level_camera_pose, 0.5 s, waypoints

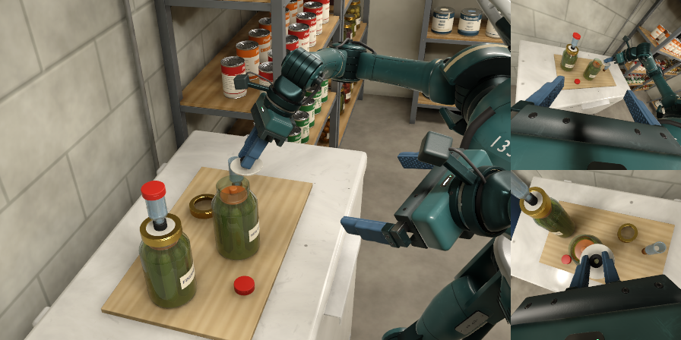R -46 578 882, -53 84 -9, -17 0 99, 23. L 134 396 517, -55 43 72, 68 -27 68, 110. Base. Camera 797, -3 57 82, 100 5 0
R488644470447584491483500599023 L533599379445543572568473568110 B500500500

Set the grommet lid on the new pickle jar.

R485645464447584489480500598000
